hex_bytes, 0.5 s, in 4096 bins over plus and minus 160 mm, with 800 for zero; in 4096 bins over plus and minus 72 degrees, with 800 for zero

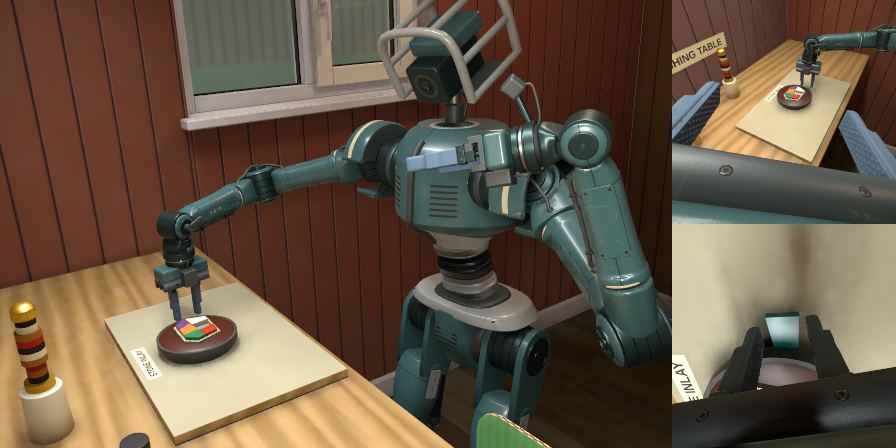R -375 595 1243, 0 100 0, 74 1 67, 40. L 128 195 849, -86 22 46, 50 24 83, 110. Base. Camera 649, -2 31 95, 100 6 0

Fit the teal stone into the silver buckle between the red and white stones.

7F07F78897F2806801A32800800800800800800000800800800
